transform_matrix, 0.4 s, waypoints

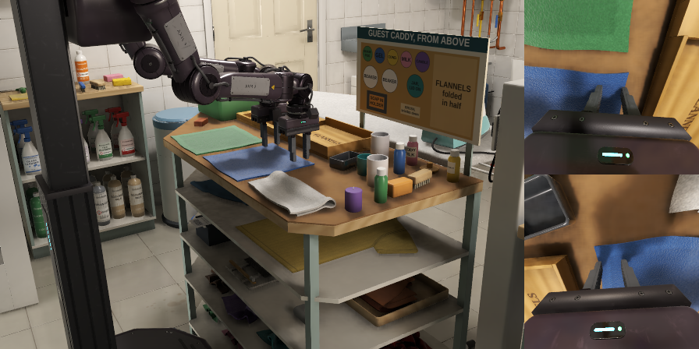R 534 -97 24, 0 0 -100, -100 1 0, 34. L 541 83 23, 0 0 -100, 100 0 0, 34. Base. Camera -289 -1399 528, 44 83 -34, 87 -48 -4
right matrix: -0.005 -1.000 0.000 0.534 -1.000 0.005 -0.003 -0.097 0.003 0.000 -1.000 0.024; gripper: 0.034
left matrix: 0.000 1.000 -0.004 0.541 1.000 0.000 -0.001 0.083 -0.001 -0.004 -1.000 0.023; gripper: 0.034
base: 0.000 0.000 0.000

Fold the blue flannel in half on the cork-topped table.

right matrix: -0.005 -1.000 0.001 0.534 -1.000 0.005 -0.002 -0.097 0.002 -0.001 -1.000 0.015
left matrix: 0.000 1.000 -0.003 0.541 1.000 0.000 -0.001 0.084 -0.001 -0.003 -1.000 0.013
